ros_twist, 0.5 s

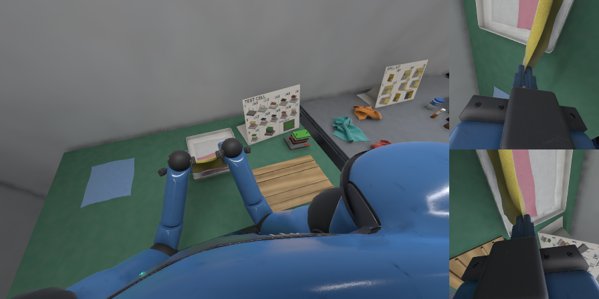R 498 -141 983, 47 0 -88, 88 0 47, 3. L 500 42 984, 47 1 -88, -88 0 -47, 3. Base. Head -17 54. Camera 99 -26 1613, 56 -17 -81, -30 -95 0

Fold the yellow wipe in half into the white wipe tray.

right_twist: {linear: {x: 0.000, y: 0.000, z: 0.000}, angular: {x: 0.00, y: 0.00, z: 0.00}}
right_gripper: {position: 0.005}
left_twist: {linear: {x: -0.001, y: 0.000, z: 0.000}, angular: {x: 0.00, y: 0.00, z: 0.00}}
left_gripper: {position: 0.005}
cmd_vel: {linear: {x: 0.001, y: -0.042}, angular: {z: 0.000}}
head: {pan: 0.00, tilt: 0.00}
